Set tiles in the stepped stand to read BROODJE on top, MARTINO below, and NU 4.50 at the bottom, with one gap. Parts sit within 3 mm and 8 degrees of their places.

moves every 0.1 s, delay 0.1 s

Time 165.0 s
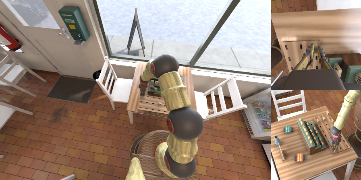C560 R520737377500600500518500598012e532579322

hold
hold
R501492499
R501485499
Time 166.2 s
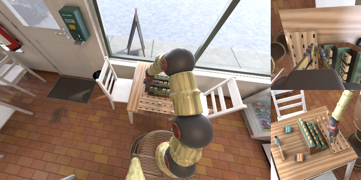C560 R532717378499600500518500598011e541565313

R551482504
R552484504
R553487503
R553489503
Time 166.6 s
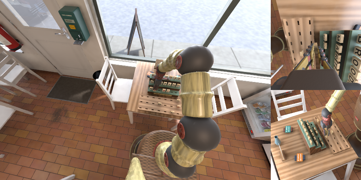C560 R553710380499600500518500598011e552562311

R553492504
R553494504
R553497505
R553500504
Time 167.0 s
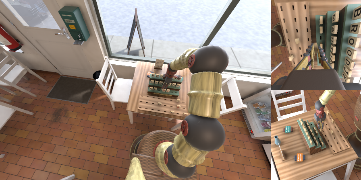C560 R574707382499600500518500598011e562562311

R553507504
R549514503
R537522502
R522526501
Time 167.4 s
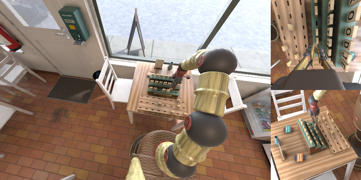C560 R595710384499600499518501598011e573567313

R509527499
R502523499
R499513499
R499504499
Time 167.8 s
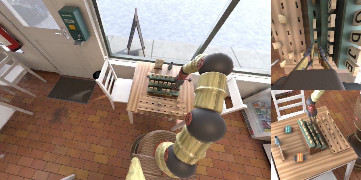C560 R601721384500600499518501598011e577574317

hold
hold
hold
hold
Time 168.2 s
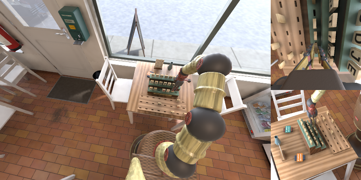C560 R601723384500600500518500598011e578575318

R499498499
R498498499
hold
hold
hold
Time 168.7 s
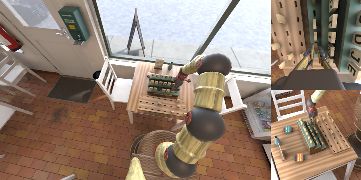C560 R600723384500600500518500598011e577575318

R500500499
R500502499
R500504499
R500504500
R500505499
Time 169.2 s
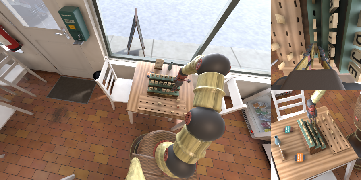C560 R600724384500600500518500598011e578576318

R500505499
R500505499
R500504499
R500504499
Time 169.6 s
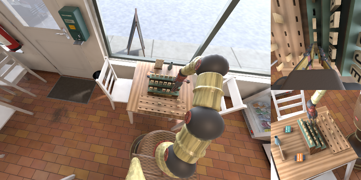C560 R600727384500600500518500598011e578578319

R500504499
R500504499
hold
hold
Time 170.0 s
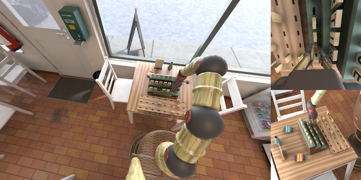C560 R601729384500600500518500598011e578579320

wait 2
R499499499500500500510
R499499499500500500508
R500498499
hold
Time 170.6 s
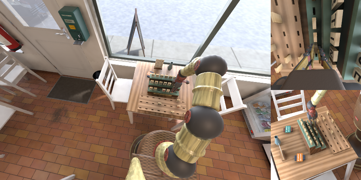C560 R600729384500600500518500598011e578580320

hold
hold
hold
hold
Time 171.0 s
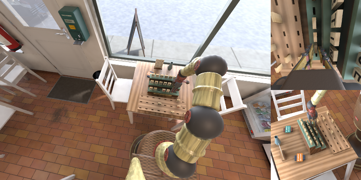C560 R600729384500600500518500598019e578580320

R500496499
R500492499
R500486499
R500479499
R500472498
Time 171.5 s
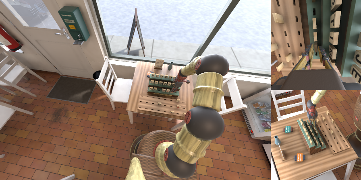C560 R600726384500600500518500598019e578578319

R501466494
R504467482500500500507
R509476466
R512491453
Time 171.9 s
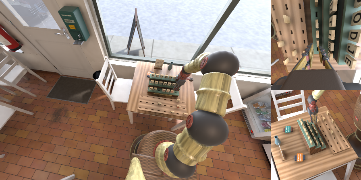C560 R602714379500600500518500598019e577569313

R514505448
R513517449
R512524452
R511527455
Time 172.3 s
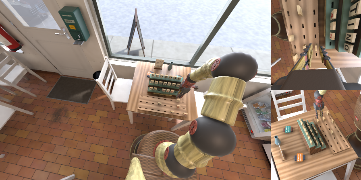C560 R607717360500600500518500598026e580563304

R509527460
R507525468
R504521479
R502513489
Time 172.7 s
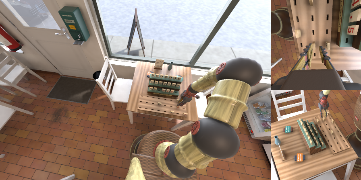C560 R611728345500600500518500598026e586567302

R500506495
hold
R499498499500500500500
hold
hold
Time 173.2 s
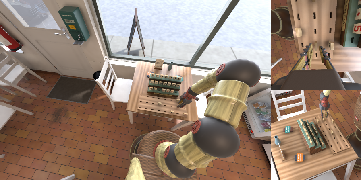C560 R611731343500600500518500598026e587569303

R500507500
R499515500500500500474
R499516499
R499508500
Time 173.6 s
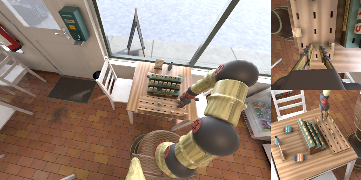C560 R611735344500600500518500598026e588571305

R499502499
hold
hold
hold
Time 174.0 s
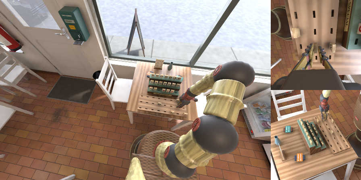C560 R611737344500600500518500598014e589573306

hold
hold
R500493499
R500486499
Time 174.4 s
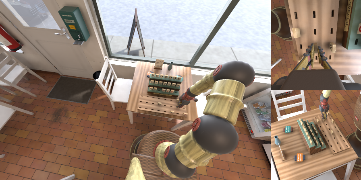C560 R611737344500600500518500598011e589573306

R500477499
R499472501
R500471511
R500474523
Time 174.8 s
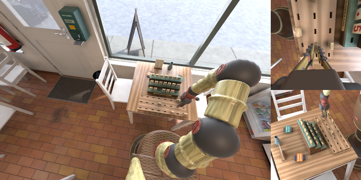C560 R611730344500600500518500598011e587568302

R500480535
R501484543
R501488546
R501490546
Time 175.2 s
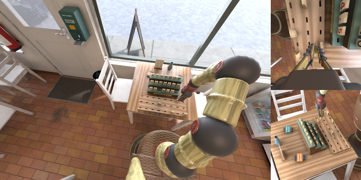C560 R611721357500600499518501598011e584566305

R500493544
R500494542
R500498535
R500502526
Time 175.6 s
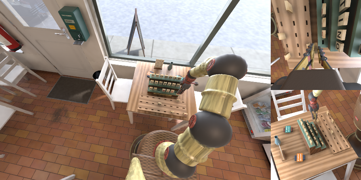C560 R612719375500600499518501598011e583571312

R500507514
R500509504
R500507499
R500502498
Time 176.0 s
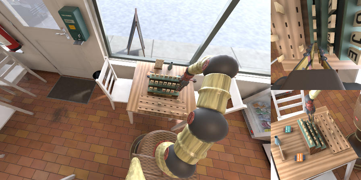C560 R612722382500600499518501598011e583576316

hold
hold
hold
R499501499
R499503499
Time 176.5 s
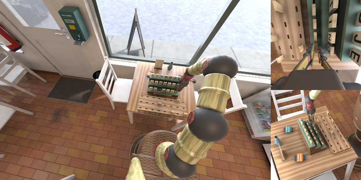C560 R612722382500600500518500598011e583576316

R499505499
R500504500
R500504500
R500504499
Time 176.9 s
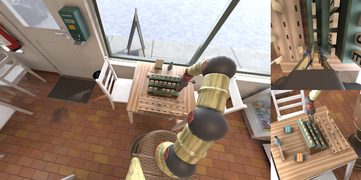C560 R612725382500600500518500598011e584578317

R499504498
R499504498
R500504499
R500505499
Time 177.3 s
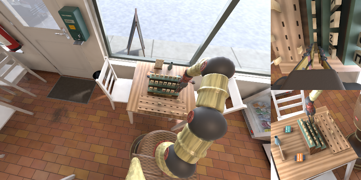C560 R612727382500600500518500598011e584579318

R500504499
hold
hold
R499499499500500500510
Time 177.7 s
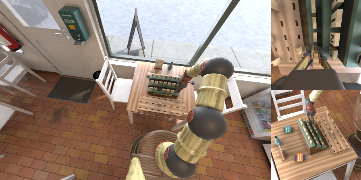C560 R612729382500600500518500598011e585581319

R499499499500500500508
hold
hold
hold
R500497500
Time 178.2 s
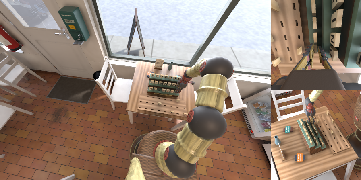C560 R612729382500600500518500598019e584581319

Re502499506
R500494499
R500489499
R500482499
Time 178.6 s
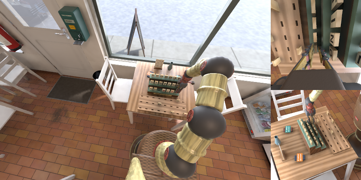C560 R612729382500600500518500598019e585580319

R500476498
R501469495
R502465490500500500540
R505461480500500500540
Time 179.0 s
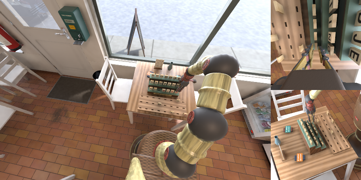C560 R612720381500600500518500598019e583574315

R508461468500500500540
R511463461500500500540
R512468457499500500538
R511473458
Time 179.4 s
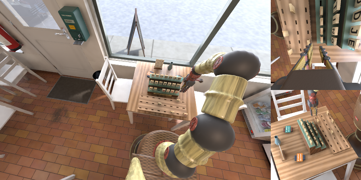C560 R615705371500600501518499598029e582561303

R510478461
R508484470
R506489478
R503494489
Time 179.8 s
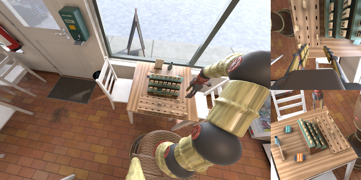C560 R619696356500600500518500598060e582552292

hold
R499498499500500500500
hold
hold
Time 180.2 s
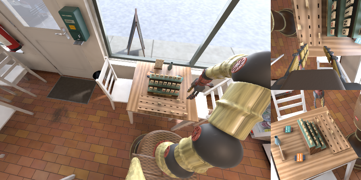C560 R620695353500600500518500598060e582551290

hold
hold
hold
hold
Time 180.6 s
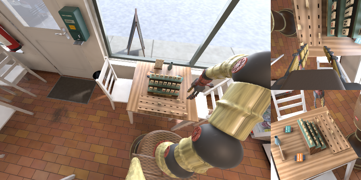C560 R620695353500600500518500598060e582551290

hold
hold
hold
hold
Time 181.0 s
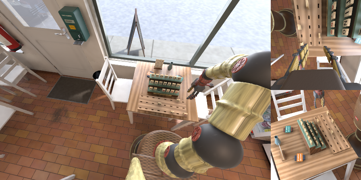C560 R620695353500600500518500598060e582551290

hold
hold
hold
hold
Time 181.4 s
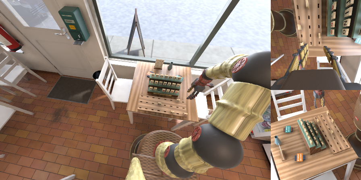C560 R620695353500600500518500598060e582551290

done
